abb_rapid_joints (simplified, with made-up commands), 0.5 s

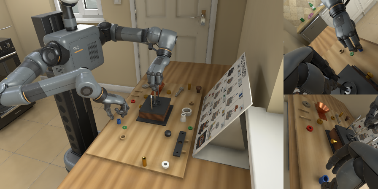R joints 17 78 -14 128 93 -63 -16, 484 -221 58, 0 1 -100, 50 87 1, 28, tips 17 24 124, 26 69 125, 6 69 124, -13 40 67. L joints 77 34 -51 83 99 -71 -30, 599 -75 154, 3 -8 -100, -1 100 -8, 0, tips 17 -40 122, 24 -50 124, 6 -55 125, -14 -43 56. Torso joints 585. Base. Camera 1004 -778 610, -48 71 -52, 85 53 -7
T_ROB_R: MoveAbsJ [16.5,77.5,-13.7,128.1,92.6,-62.8,-16.2], v10, fine, tool0;
T_ROB_R: g_MoveTo 28.1;
T_ROB_R: Set_thumb [17.0,24.4,123.5];
T_ROB_R: Set_index [25.5,69.0,124.7];
T_ROB_R: Set_middle [5.6,69.0,124.2];
T_ROB_R: Set_ring [-13.1,40.4,66.7];
T_ROB_L: MoveAbsJ [76.8,33.9,-50.5,83.2,98.6,-70.6,-29.5], v10, fine, tool0;
T_ROB_L: g_MoveTo 0.0;
T_ROB_L: Set_thumb [16.7,-40.4,122.2];
T_ROB_L: Set_index [23.8,-50.2,123.7];
T_ROB_L: Set_middle [5.6,-54.7,124.9];
T_ROB_L: Set_ring [-13.6,-43.1,56.3];
Set_torso [585.1];
Set_base [0.0,0.0,0.0];

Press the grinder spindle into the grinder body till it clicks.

T_ROB_R: MoveAbsJ [16.2,77.7,-13.3,128.2,92.8,-62.7,-16.4], v10, fine, tool0;
T_ROB_R: g_MoveTo 27.8;
T_ROB_R: Set_thumb [17.1,24.3,123.5];
T_ROB_R: Set_index [25.6,68.3,124.9];
T_ROB_R: Set_middle [5.6,69.1,124.2];
T_ROB_R: Set_ring [-13.2,40.6,67.2];
T_ROB_L: MoveAbsJ [78.1,33.0,-50.6,82.0,98.8,-71.9,-28.8], v20, fine, tool0;
T_ROB_L: g_MoveTo 0.1;
T_ROB_L: Set_thumb [21.7,-70.3,106.6];
T_ROB_L: Set_index [23.0,-35.5,116.4];
T_ROB_L: Set_middle [5.6,-35.9,114.7];
T_ROB_L: Set_ring [-13.5,-43.2,56.2];
